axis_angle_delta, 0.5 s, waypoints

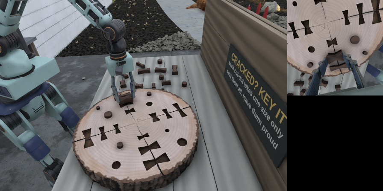R 534 101 111, 0 0 -100, -70 -71 0, 58. Base. Camera 903 -437 574, -37 72 -59, 91 40 -8

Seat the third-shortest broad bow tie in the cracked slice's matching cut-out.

position: 0.0 -0.4 -1.3; gripper: 4.9
